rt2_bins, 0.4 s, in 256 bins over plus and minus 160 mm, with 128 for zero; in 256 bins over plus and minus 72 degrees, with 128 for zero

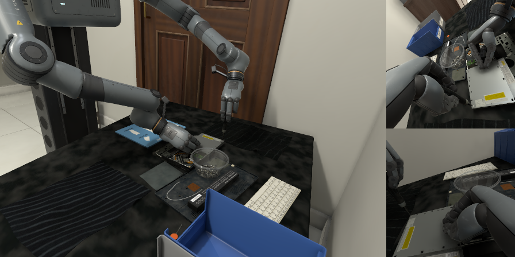R 473 162 533, 25 74 -63, 95 -32 1, 0, tips 17 38 122, 24 50 125, 6 44 71, -13 40 63. L 525 274 625, 4 1 -100, -40 92 -1, 8, tips 16 -34 123, 24 -57 124, 6 -59 124, -14 -43 56. Base. Camera 883 -468 960, -50 74 -44, 81 59 7

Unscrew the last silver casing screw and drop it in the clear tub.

0 128 128 128 128 128 128 255 128 128 128 128 128 128 128 128 128 128 128 128 127 132 127 125 126 48 255 128 128 128 128 128 128 128 128 128 128 128 128 128 128 128
